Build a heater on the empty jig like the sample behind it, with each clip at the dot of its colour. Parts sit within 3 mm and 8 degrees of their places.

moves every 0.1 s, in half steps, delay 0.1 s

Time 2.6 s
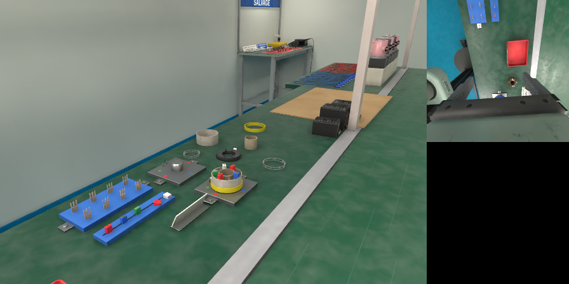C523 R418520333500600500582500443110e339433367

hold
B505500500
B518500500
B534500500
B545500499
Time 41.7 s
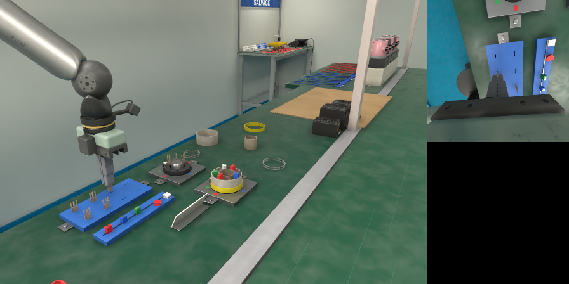C523 R438590409500600500579500439001e363482402

R522466522500534500500
R538474536500532500500
R555488555500534500500
R569498570500536500500
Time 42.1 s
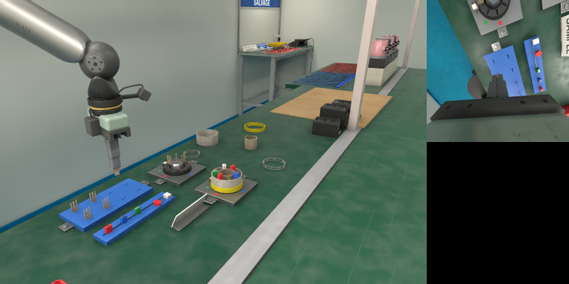C523 R443582414500600500562500421001e363482404

R575500577500536500500e559544556
R576502573500536500500
R563514564501536498500
R549526549501534498500
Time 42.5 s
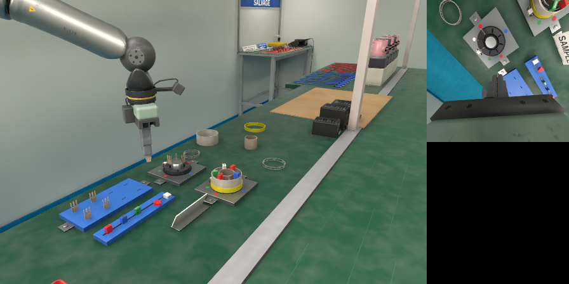C523 R459582430499600500537500407001e376492415

R528530529501526498500
R512532508500516500500
R502518501500508500500
hold
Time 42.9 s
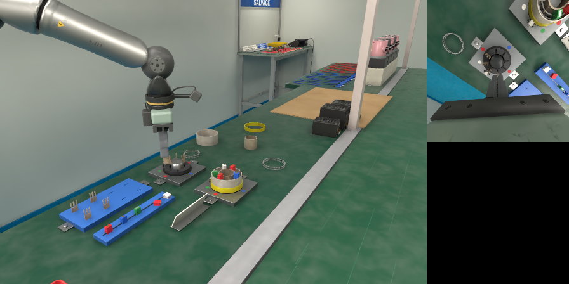C523 R466588437500600500518500402001e383498421

hold
hold
R500506500
R502512501
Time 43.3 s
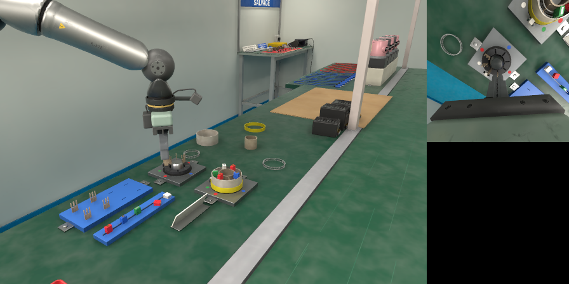C523 R466589437500600500517500401001e383499421

R502514501
R500512500
hold
hold
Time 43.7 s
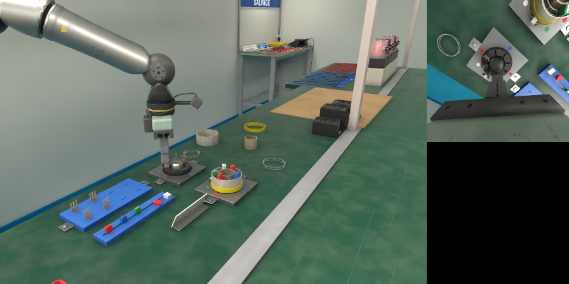C523 R466592437500600500517500401001e384499422

hold
R500502500500500500511
hold
R500500500
hold
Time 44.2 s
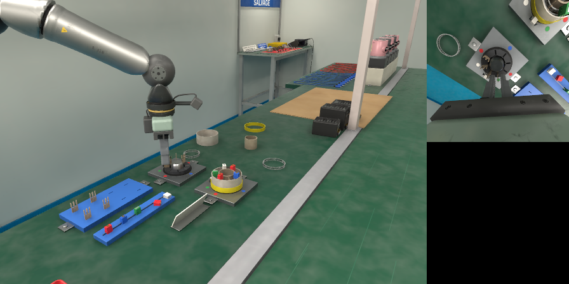C523 R466592437500600500517500401012e384499422

R500492500
R500480500
R496474492500494500500
R491476482500484500500
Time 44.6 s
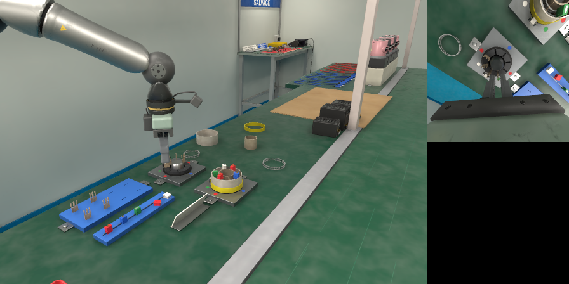C523 R466590437500600500517500401012e383499421

R479484463500476500500
R465494441500472500500
R457500428500468500500
R453500421500466500500
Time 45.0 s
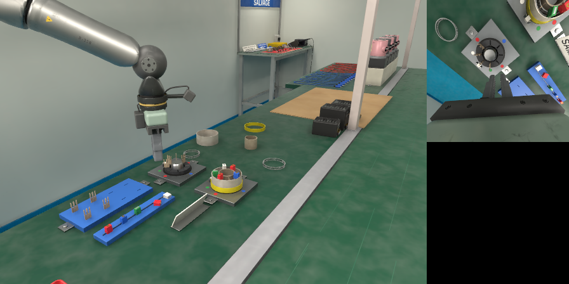C523 R462586429500600500533500406012e379494416

R452500418500466500500
R450500417500466500500
R452502418500466500500
R455500421500468500500
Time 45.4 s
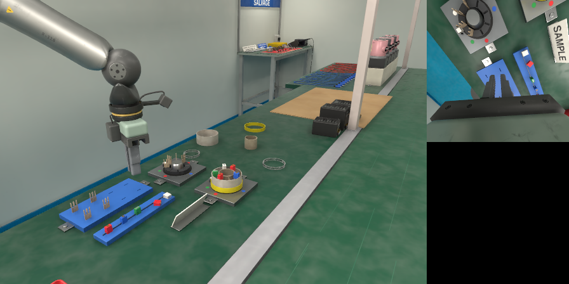C523 R451587411500600500556500417012e370486406

R460502433499470502500
R469504447499474502500
R479512463497478501500
R488518479498478499500
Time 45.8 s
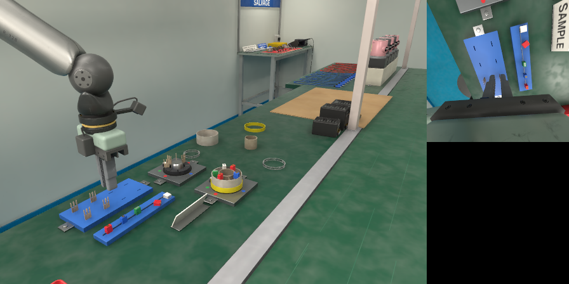C523 R442587396500600501574500433012e364482399

R496518494500482500500
hold
R500502500
R500500500500500500500
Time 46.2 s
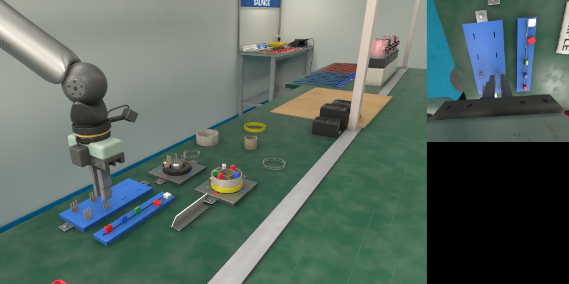C523 R440590394500600500581500442012e364482398

hold
R500506500
R502518501
R502522501
R500514500
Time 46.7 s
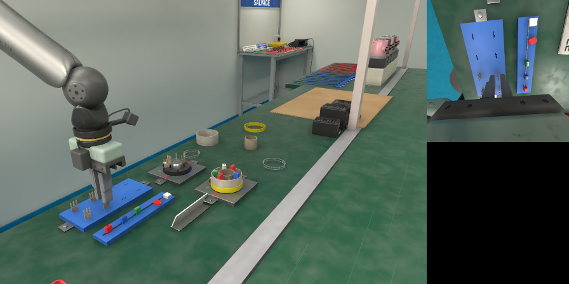C523 R440593394500600500581500442012e365483398

hold
hold
R500500500500500500488
hold
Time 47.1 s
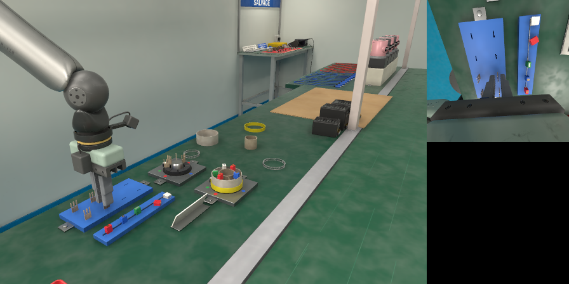C523 R440594394500600500581500442009e366483398

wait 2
R500498500
R500484500
R503466503
R512450515
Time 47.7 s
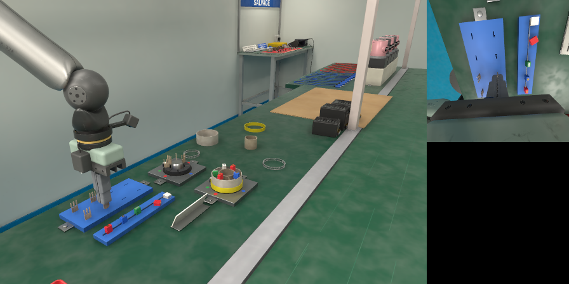C523 R440592394500600500581500442001e366483398

R524444534
R541462559
R558486577500498500500
R564498585
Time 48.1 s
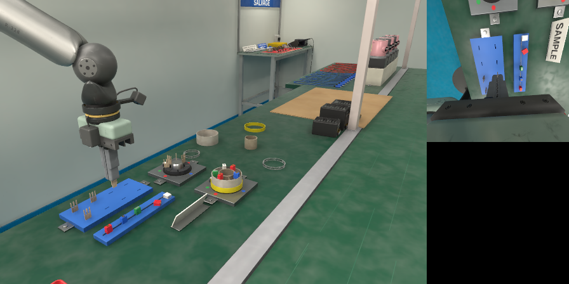C523 R446582401500600500581500442001e365483400

R563500587
R563502587
R560504584500498500500
R551514568
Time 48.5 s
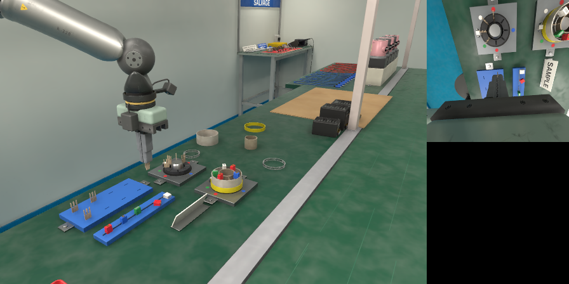C523 R460582420500600500582500443001e377490408

R539526552
R523530531
R508528513
R502518501
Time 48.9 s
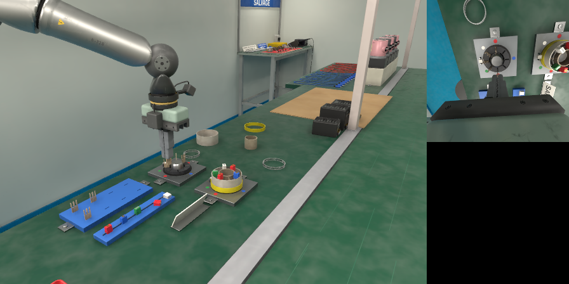C523 R469587432499600500582500443001e386498414

hold
R500500500
hold
hold
R500506500
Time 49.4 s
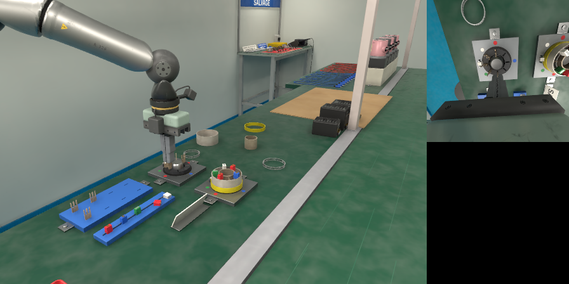C523 R469589432500600500582500443001e387499414

R500510500
R500514500
R500512500
R500508500
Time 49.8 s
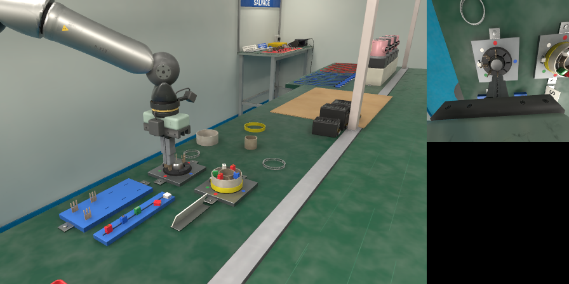C523 R469591432500600500582500443001e387499415

hold
hold
R500500500500500500511
hold
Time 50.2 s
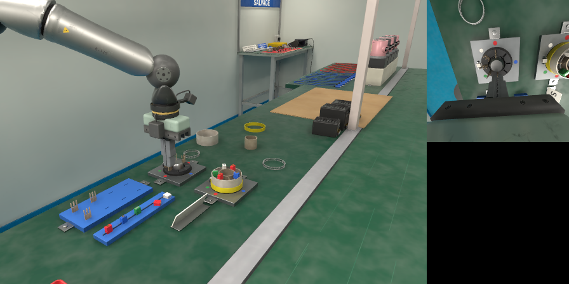C523 R469592432500600500582500443001e387500415

hold
hold
R500498500
R500486500
R497476497
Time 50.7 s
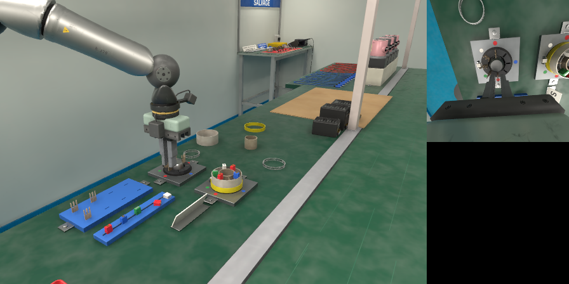C523 R469591432500600500582500443012e387500415

R482476485
R466480469
R445488451
R428498439
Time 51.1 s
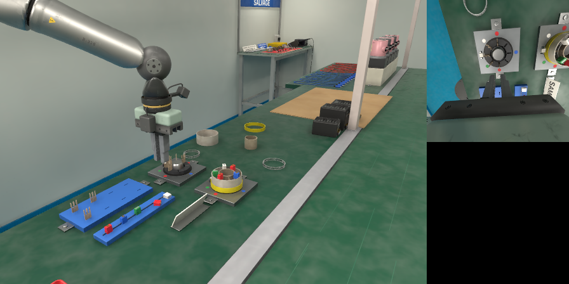C523 R464586428500600500582500443012e383495412

R420500432500502500500
R420500430
R422500431
R423502434
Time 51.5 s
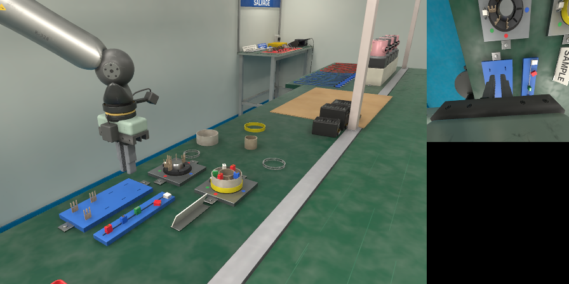C523 R446586413500600500582500443012e369485405

R431502442500502500500
R444504453
R466514469
R484522486499500502500
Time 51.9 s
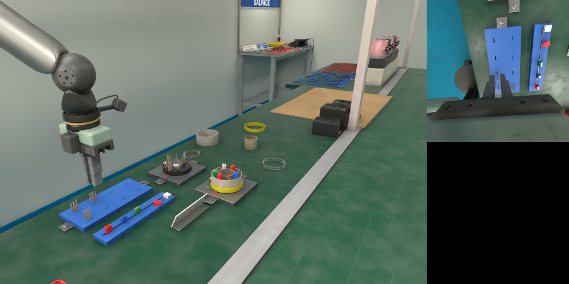C523 R432587401501600500581500442012e357479398

R495516496
hold
hold
R500500500
R500502500
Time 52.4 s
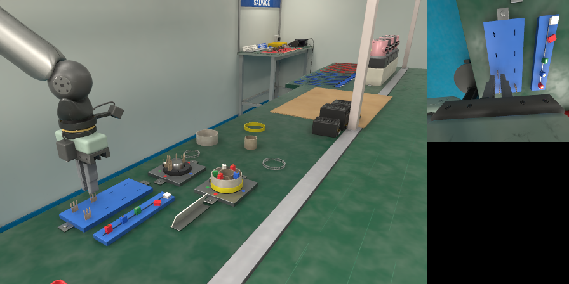C523 R431590400500600500582500442012e357480398

R500514500
R500524500
R500518500
R499506502
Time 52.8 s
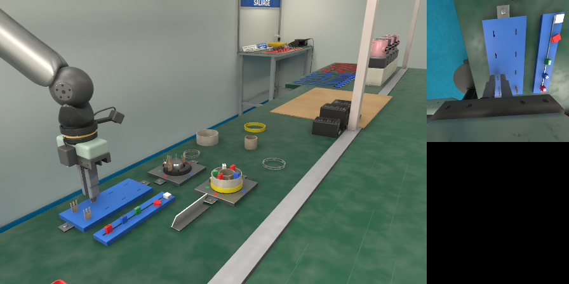C523 R431593400500600500582500442012e359480399

R499502502
hold
hold
R500500500500500500488
hold
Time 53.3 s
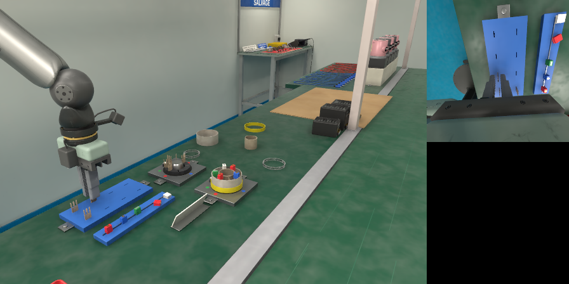C523 R431594400500600500582500442012e359480399

hold
hold
R500492500
R500476500500496500500
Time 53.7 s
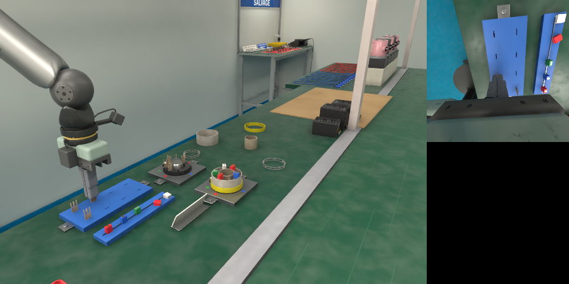C523 R431594400500600500582500442001e359480399

R505460504500488500500
R516448510500478500500
R534454524500470500500
R556470540500468500500
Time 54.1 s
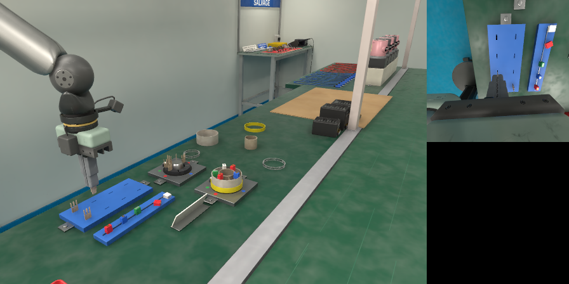C523 R433586401500600500587500450001e356479398

R571488552500466500500
R578498556500464500500
R583500560500464500500
R585502561500466500500
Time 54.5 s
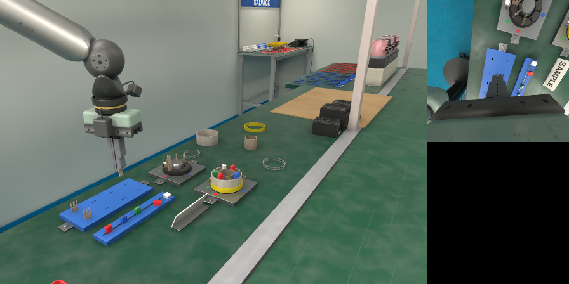C523 R447582412500600500597500474001e367484402

R583502560501466498500
R582500558501466498500
R571508552500468500500
R556522540500470500500
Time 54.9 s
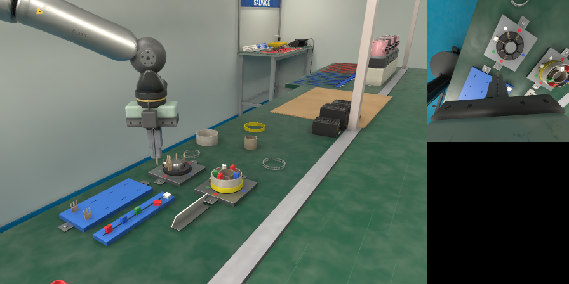C523 R466582425500600500600500501001e382494407

R537530528501478498500
R519530513501486498500
R505522504
hold
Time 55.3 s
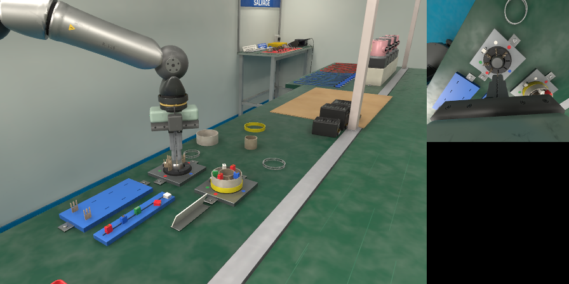C523 R475587431500600500598500518001e391502410

R500502500
hold
hold
R501506498
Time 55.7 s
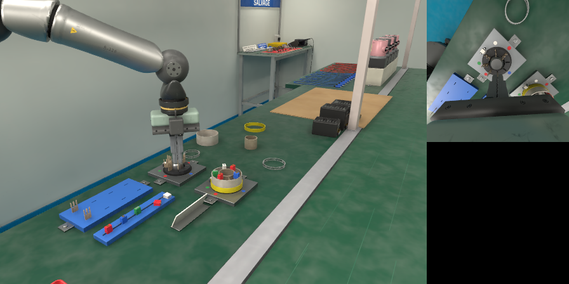C523 R475589431500600500598500519001e392502410

R501512498
R500514500
R500510500
R500506500
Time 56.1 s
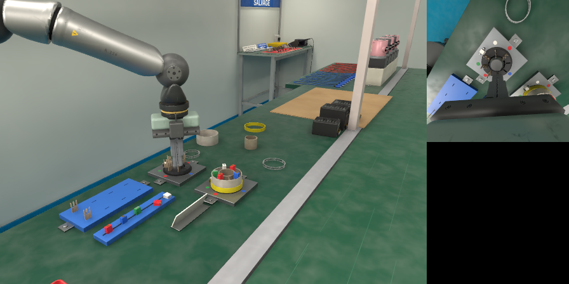C523 R475591431500600500598500519001e392503410

hold
hold
hold
R500500500500500500511
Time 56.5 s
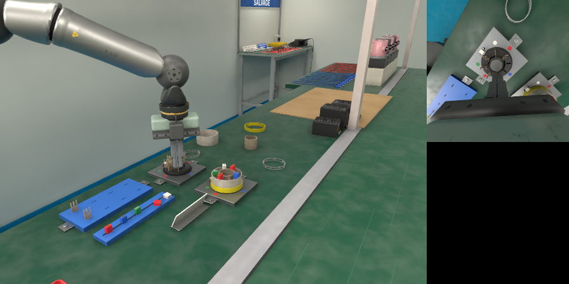C523 R475592431500600500598500519001e392503410

hold
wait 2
R500498500
R500488500
R497476497
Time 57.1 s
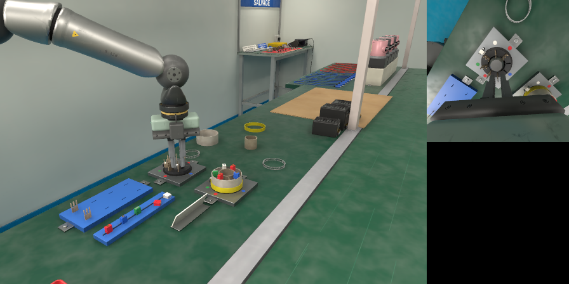C523 R475592431500600500598500519012e392503410

R484474484500510500500
R469480466500522500500
R454490444500530500500
R440498429500534500500
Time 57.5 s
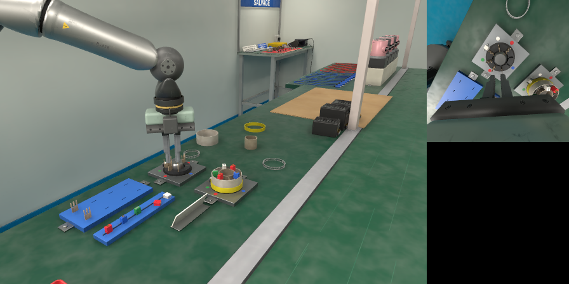C523 R471587427500600500599500511012e388498409

R432500422500536500500
R430500421500536500500
R432500422500534500500
R432500422499536502500
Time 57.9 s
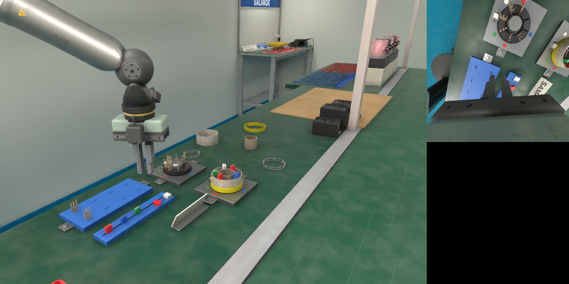C523 R457587411501600500599499484012e376488402

R432500422499536502500
R435500425500534500500
R442502434500530500500
R453506446499526502500
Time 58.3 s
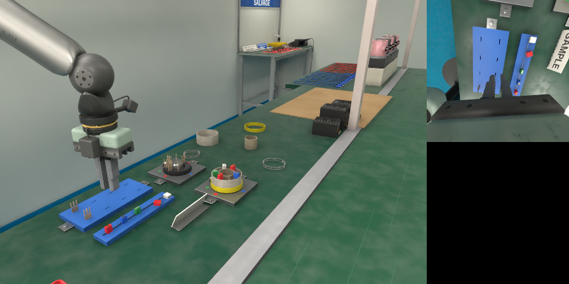C523 R442587394501600500591499458012e363482397

R472514465499522502500
R487520483499516502500
R496516494500508500500
hold
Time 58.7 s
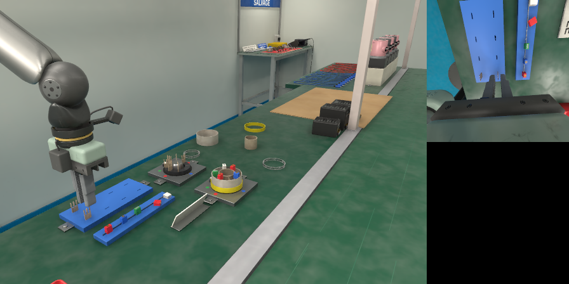C523 R435589386500600500582500443012e360480395

hold
hold
R501512503
R502524501
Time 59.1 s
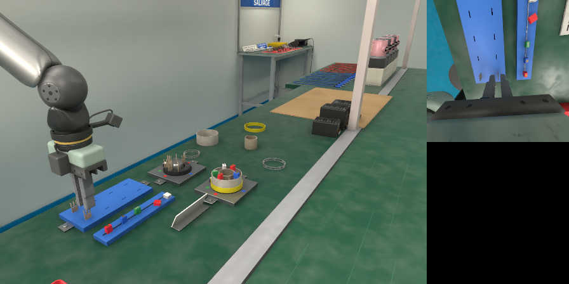C523 R434590385500600500582500442012e360480395

R502520501
hold
hold
R500500500500500500488
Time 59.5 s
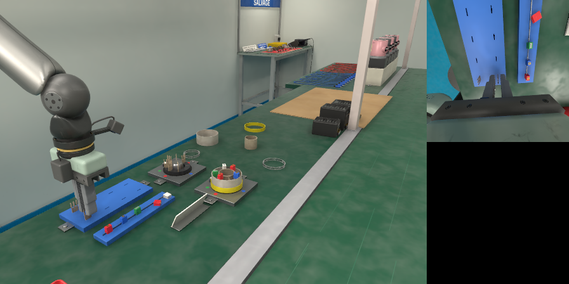C523 R435594386500600500582500442012e362481395

hold
hold
hold
R500498500500502500500
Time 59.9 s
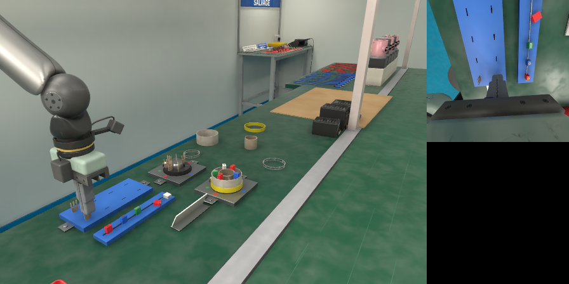C523 R435594386500600500582500442001e362481395

R500484500500506500500
R502468501500512500500
R503462503500522500500
R506464508500532500500
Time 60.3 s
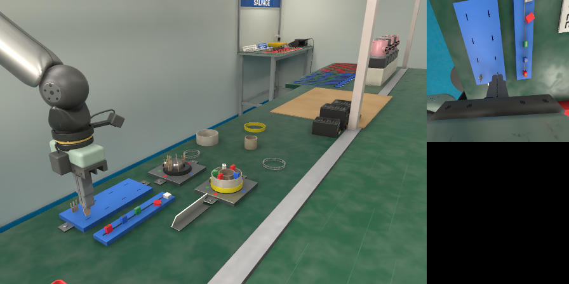C523 R435589386500600500577500436001e360481395

R514468515500536500500
R522472522500536500500
R533484534499536502500
R541492546500536500500
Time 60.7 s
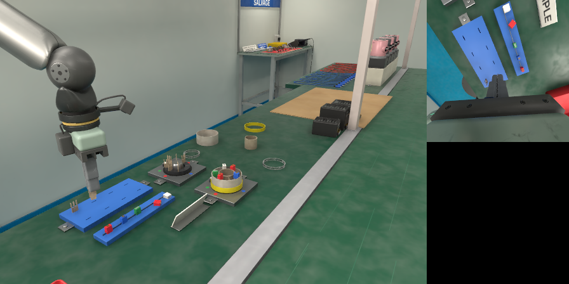C523 R439582390500600500557500418001e359480396

R546498552500536500500
R548500552500538500500
R549502553500538500500
R549500555500538500500
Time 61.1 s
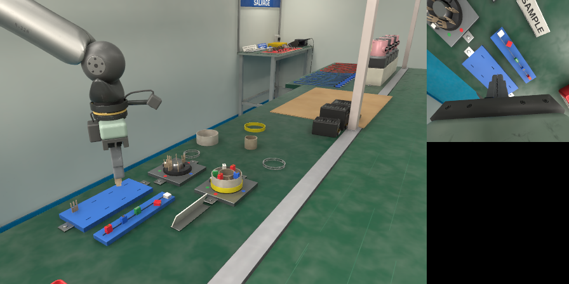C523 R449582401500600500531500405001e366484402

R547500554500536500500
R549500553501536498500
R549500553501538498500
R549500553500538500500
